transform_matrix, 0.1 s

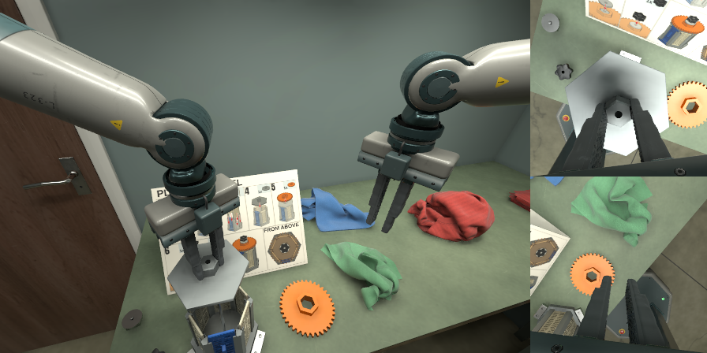R 453 -260 308, 0 0 -100, -78 -63 0, 20. L 415 76 260, 1 1 -100, 63 -78 0, 32. Base. Camera 144 -8 625, 84 -7 -54, -8 -100 0
right matrix: 0.628 -0.779 0.000 0.453 -0.779 -0.628 0.002 -0.260 -0.002 -0.001 -1.000 0.308; gripper: 0.020
left matrix: 0.775 0.632 0.009 0.415 0.631 -0.775 0.010 0.076 0.013 -0.003 -1.000 0.260; gripper: 0.032
base: 0.000 0.000 0.000

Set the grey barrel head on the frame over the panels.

right matrix: 0.627 -0.779 0.000 0.453 -0.779 -0.627 0.002 -0.260 -0.001 -0.001 -1.000 0.308
left matrix: 0.775 0.631 0.000 0.401 0.631 -0.775 0.002 0.066 0.001 -0.002 -1.000 0.240; gripper: 0.021
